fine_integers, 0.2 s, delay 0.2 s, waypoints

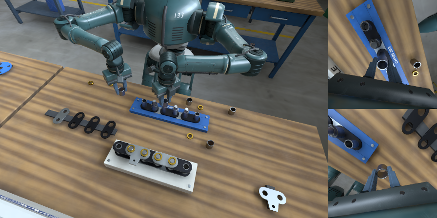R 422 -118 96, 1 0 -100, 77 -64 1, 29. L 423 96 96, -1 -1 -100, -77 64 0, 28. Base. Camera 908 215 673, -60 -15 -78, -29 96 4
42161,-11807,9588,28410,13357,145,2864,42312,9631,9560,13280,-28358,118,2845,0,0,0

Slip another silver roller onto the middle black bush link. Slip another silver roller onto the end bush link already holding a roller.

42189,-11818,9609,28411,13357,147,1918,42311,9631,8160,13244,-28429,-39,1880,-31,2,1
